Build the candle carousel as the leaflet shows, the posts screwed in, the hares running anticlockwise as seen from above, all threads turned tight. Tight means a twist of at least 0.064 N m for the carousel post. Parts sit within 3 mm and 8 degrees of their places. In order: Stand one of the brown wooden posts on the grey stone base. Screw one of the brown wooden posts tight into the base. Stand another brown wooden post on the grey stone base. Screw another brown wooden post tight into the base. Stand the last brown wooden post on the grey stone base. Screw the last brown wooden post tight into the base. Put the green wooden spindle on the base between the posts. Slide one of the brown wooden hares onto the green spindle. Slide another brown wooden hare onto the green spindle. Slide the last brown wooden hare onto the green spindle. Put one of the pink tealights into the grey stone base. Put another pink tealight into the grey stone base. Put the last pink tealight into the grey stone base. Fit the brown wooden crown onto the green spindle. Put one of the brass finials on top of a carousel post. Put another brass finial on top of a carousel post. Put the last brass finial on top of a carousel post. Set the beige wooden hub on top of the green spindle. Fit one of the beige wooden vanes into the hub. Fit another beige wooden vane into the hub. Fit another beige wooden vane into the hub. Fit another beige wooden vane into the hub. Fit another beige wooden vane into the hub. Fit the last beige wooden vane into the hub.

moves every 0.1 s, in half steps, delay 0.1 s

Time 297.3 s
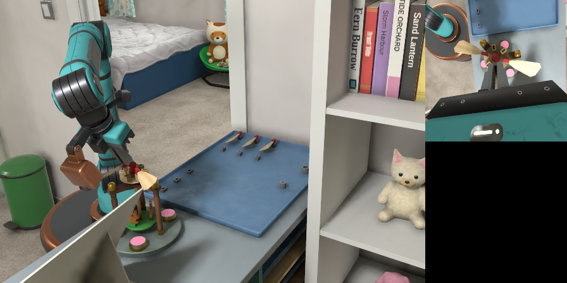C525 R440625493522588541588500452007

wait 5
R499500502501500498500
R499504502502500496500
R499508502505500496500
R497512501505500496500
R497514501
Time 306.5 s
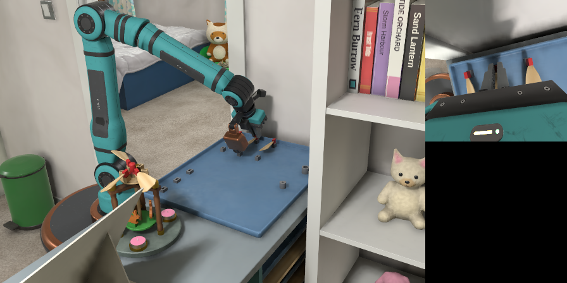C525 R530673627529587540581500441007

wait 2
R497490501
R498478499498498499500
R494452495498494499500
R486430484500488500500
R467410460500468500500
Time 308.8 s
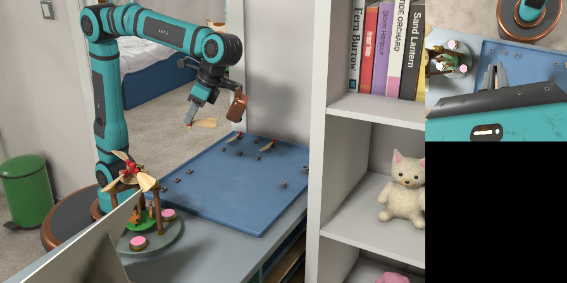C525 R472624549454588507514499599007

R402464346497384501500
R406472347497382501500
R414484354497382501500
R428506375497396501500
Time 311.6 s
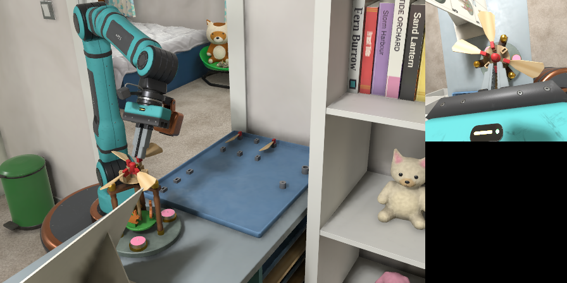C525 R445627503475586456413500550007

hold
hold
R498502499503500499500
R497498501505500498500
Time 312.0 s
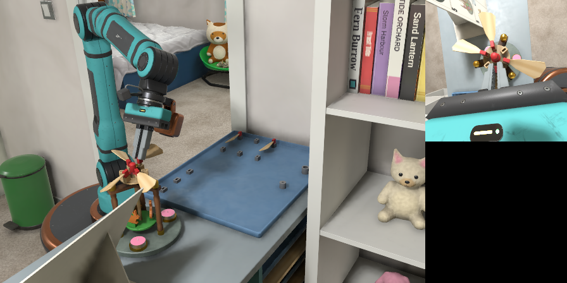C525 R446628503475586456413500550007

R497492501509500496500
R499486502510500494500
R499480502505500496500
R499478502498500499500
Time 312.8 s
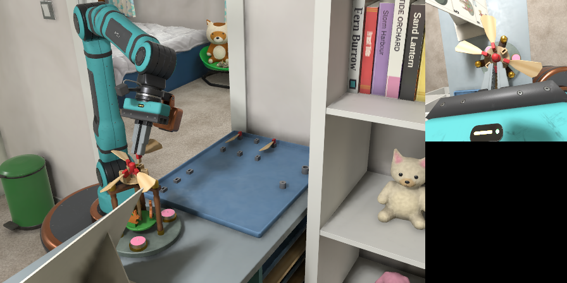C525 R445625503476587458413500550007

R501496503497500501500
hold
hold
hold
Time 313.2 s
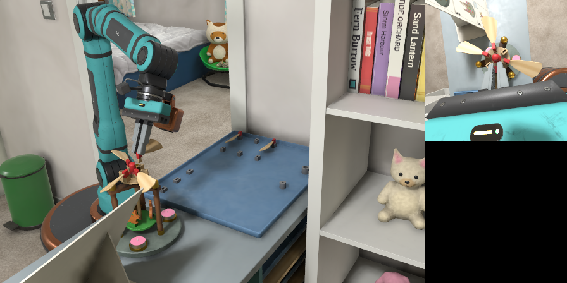C525 R446624503475586456413500550007

hold
hold
R497496505
hold
hold
R500498504
R501498503
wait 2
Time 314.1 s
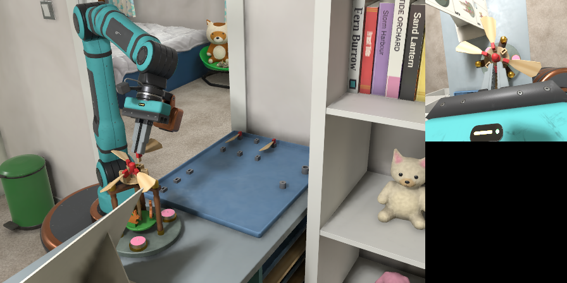C525 R446624503475586456413500550007

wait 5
R499500502
R497502501
R497508501
R497510501502502501500
R499514502
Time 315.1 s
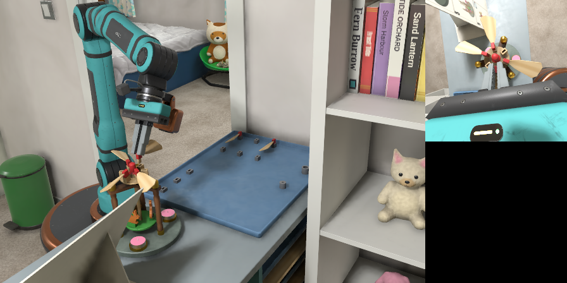C525 R445625503475586456413500550007

R499514502
R499512502
R499506502
hold
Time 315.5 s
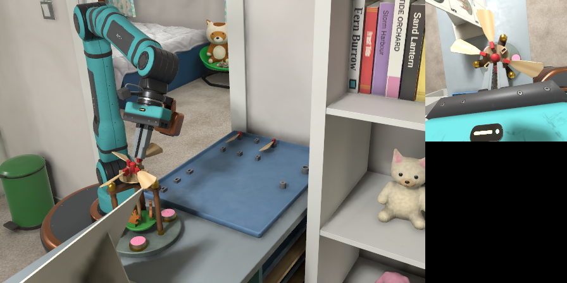C525 R445628503474586457414499550007

hold
hold
R498502499501500498500
R498500499504500497500
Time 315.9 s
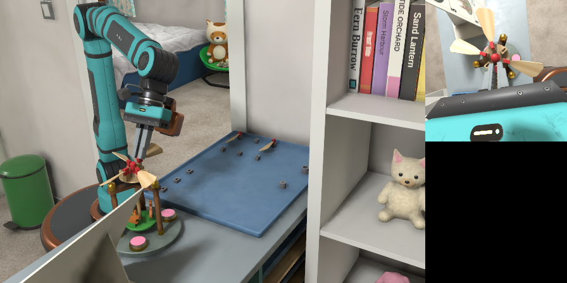C525 R445628503474586457414499550007

R496496498507500495500
R496492498510500494500
R498486499506500497500
R499480502500500500500
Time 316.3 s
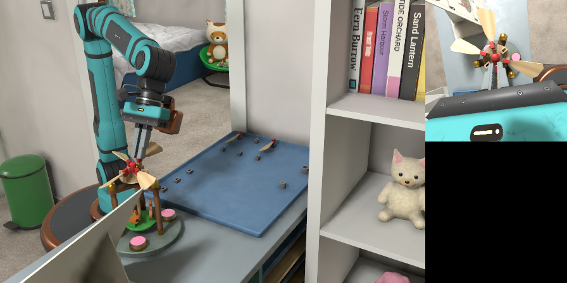C525 R445627503476589461414499550007

R500480504493500505500
R501482507488500505500
R502488505491500504500
R501492503
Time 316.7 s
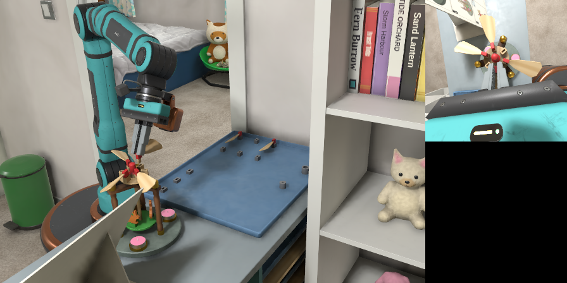C525 R445625503475587458414499550007

hold
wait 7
R498502504
R498506504
R500512504500498500500
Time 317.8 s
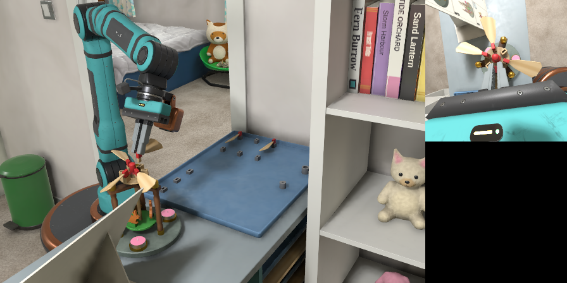C525 R446625503474586457414500550007

R500516504
R500516504
R498512504
R499506502
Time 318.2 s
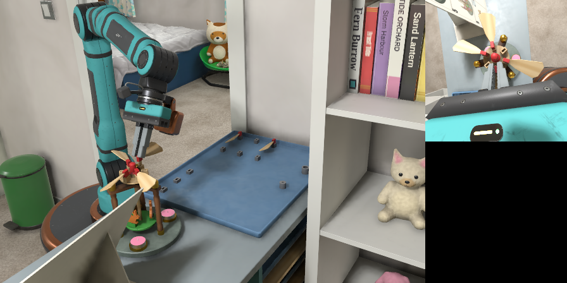C525 R445627503474586457413499550007

hold
hold
hold
R498506504498496499500
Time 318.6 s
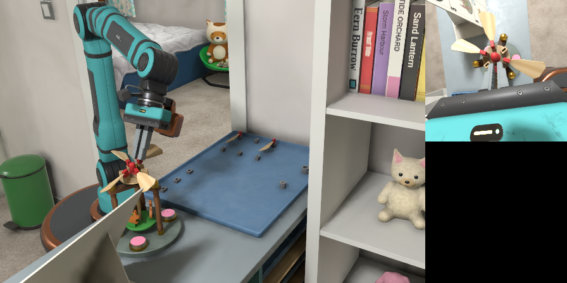C525 R445628503475586457413499550007

R496514503498492499500
hold
R498506504500496500510
R499500502499498502506
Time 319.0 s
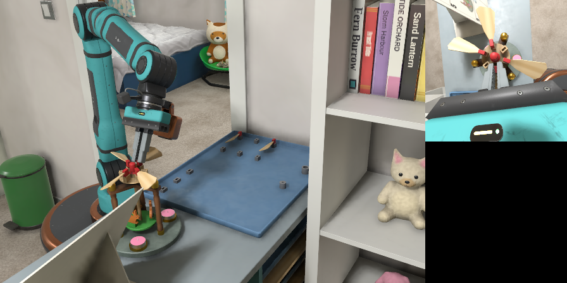C525 R445630503476586455412500547007

R499496502
R500488504500500500500
R504478509500504500500
R515464523500516500500
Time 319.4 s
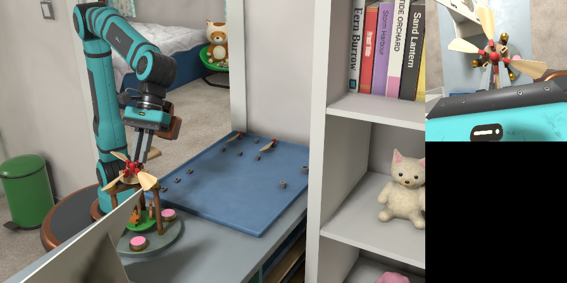C525 R445630503476586455411500546013

R530456542500534500500
R552460574500562500500
R570470599500586500500
R587488619500602500500
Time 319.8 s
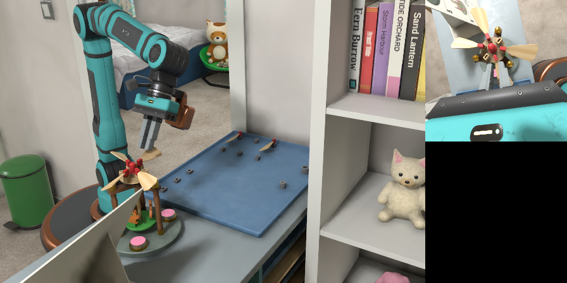C525 R449624509469586460420500560013

R597502631500610500500
R604512639500612500500
R604520642500610500500
R607524641503606499500
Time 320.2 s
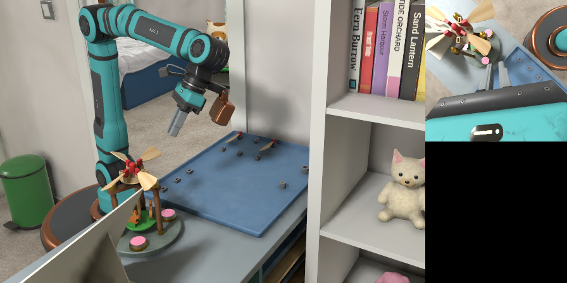C525 R467624531451586487475501597013

R608528639503604499532
R611532638503602499500
R613534639503602499500
R613538638503600499500
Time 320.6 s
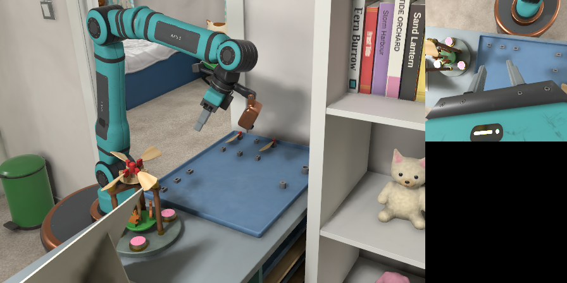C525 R485629554453587516533501594045

R614540636501600498500
R615542634501600498500
R616542632501602498500
R617546630501602498500
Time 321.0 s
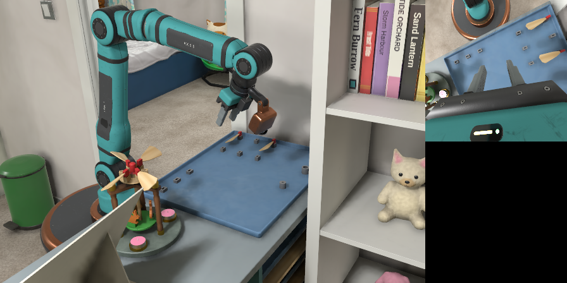C525 R504636576468587538578501562045

R617550626502602496500
R618554624502604496500
R616558619502606496500
R614564615501608498500
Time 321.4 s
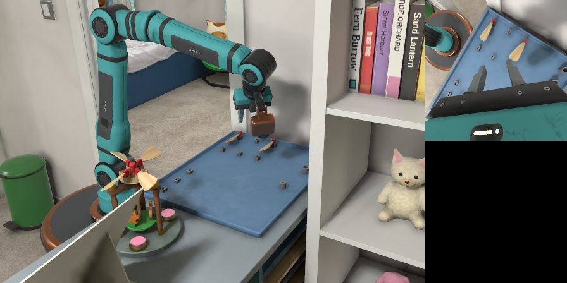C525 R520644594491587548598501517045

R609570606501606498500
R591576590499592497500
R572580569499574497500
R546568546499546497500
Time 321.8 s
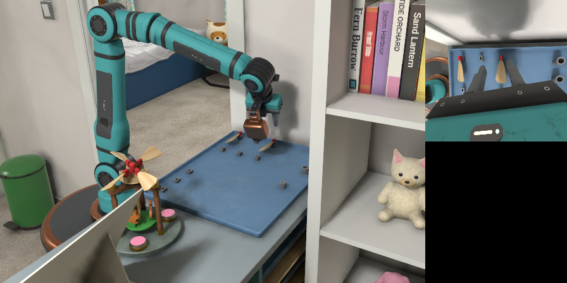C525 R540657613521587544589501455045

R526550525
R509528509499510497500
hold
R499502502
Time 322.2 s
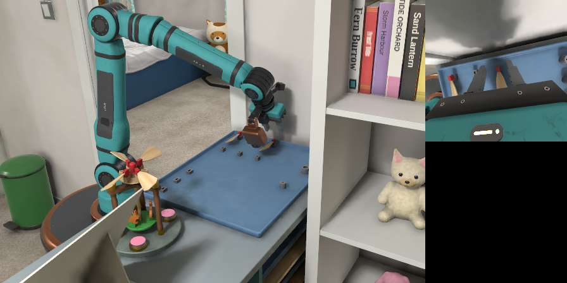C525 R545665618528587540582500442045

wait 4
R498498499
hold
hold
R498498499
hold
hold
hold
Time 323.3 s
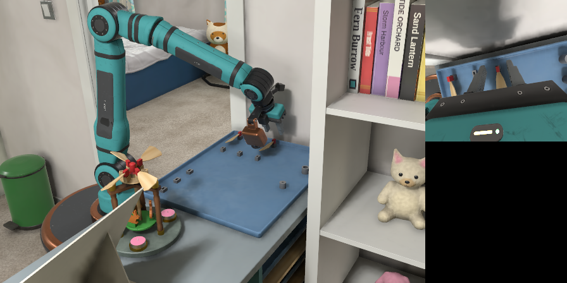C525 R545665617529587540581500442045

hold
R496506498502502501475
R497516496502506501500
R497530496
R497536496500506500500
R496534498
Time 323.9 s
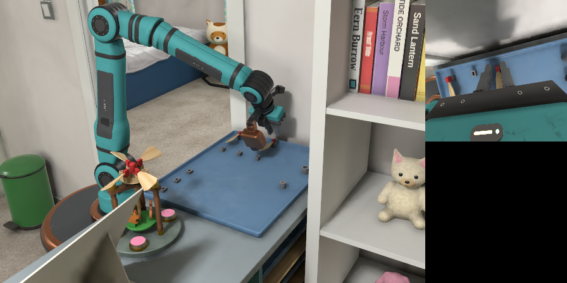C525 R545668617529587540580501440020

R498524499
R497514501
hold
hold
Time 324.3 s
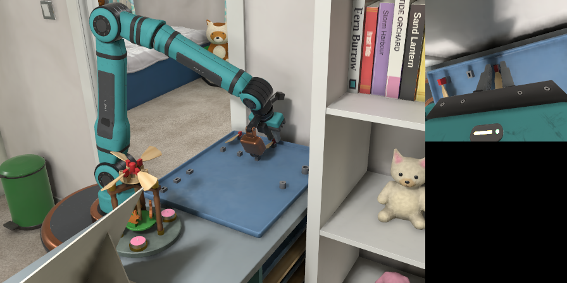C525 R545673617530587539579501439020

hold
R498496499501500498480
hold
hold
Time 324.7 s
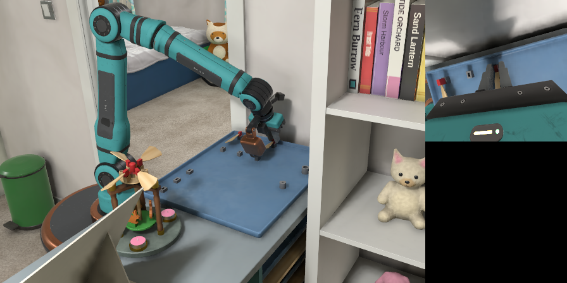C525 R545673617530587539579500439008

R500498500500500500500
hold
hold
R500490500
R498478499
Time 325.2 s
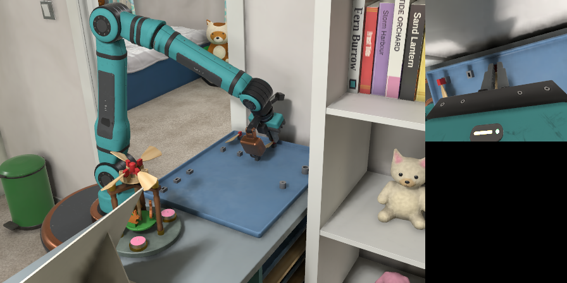C525 R544673617530587540579501439007

R494456495500498500500
R486436488500494500500
R471420469500482500500
R452410448500470500500
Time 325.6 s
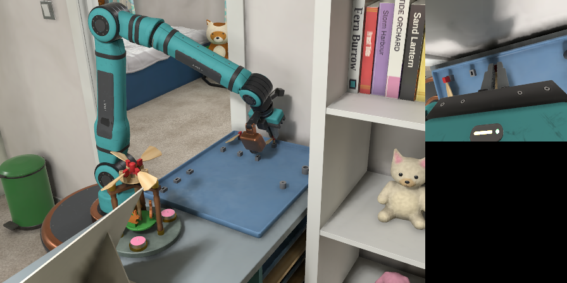C525 R544669616530587540579500439007

R431406424500452500500
R415410407500440500500
R402420393499432502500
R397426386499430502500
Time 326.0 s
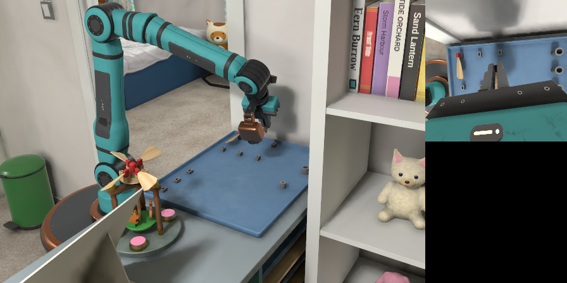C525 R535653605520587545591500459007

R394432382499430502500
R393436380499430502500
R393440377499432502500
R393442377499434502500
